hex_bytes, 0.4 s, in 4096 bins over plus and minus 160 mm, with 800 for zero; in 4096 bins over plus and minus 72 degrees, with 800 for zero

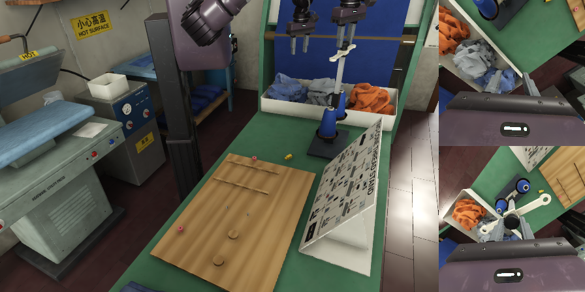R 424 311 1043, 0 100 0, -92 0 -40, 32. L 316 389 1251, 0 100 0, -96 0 -27, 46. Base. Camera 756, -5 57 82, 100 9 0

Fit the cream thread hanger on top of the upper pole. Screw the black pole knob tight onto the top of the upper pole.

80A7E9802804803D6BFFF800800800800800800957800800800
